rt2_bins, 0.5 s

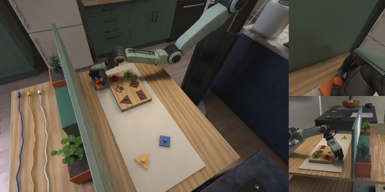R 686 -473 52, 26 2 -97, 9 -100 1, 7, tips 23 36 128, 24 73 130, 8 52 86, -13 49 76. Base. Camera 1073 103 748, -54 -32 -78, -57 82 6

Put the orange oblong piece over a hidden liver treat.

0 107 190 149 129 128 123 248 128 128 128 128 127 128 128 129 123 128 129 124 128 128 128
